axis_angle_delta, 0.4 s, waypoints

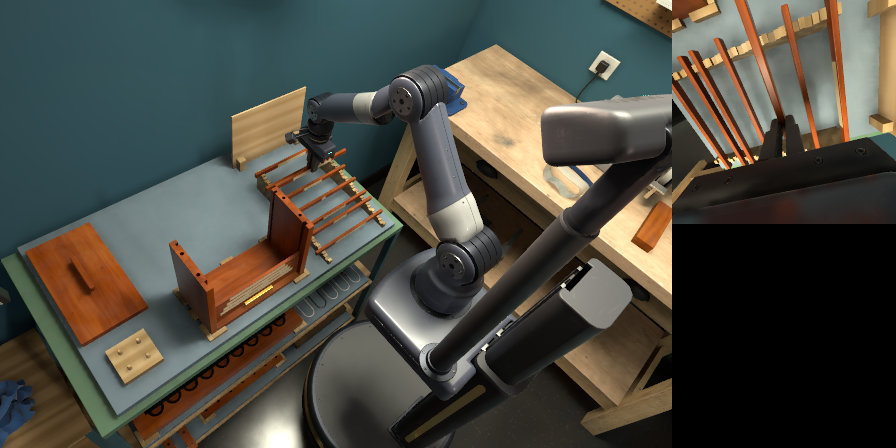R 584 -6 153, 0 0 -100, 100 1 0, 8. Base. Camera -63 687 1146, 36 -49 -79, -65 -74 17

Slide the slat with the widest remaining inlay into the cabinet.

position: -7.0 2.8 12.5; rotation: 0.57 0.82 0.08 0.1; gripper: 0.0
base: 0.0 0.0 0.0
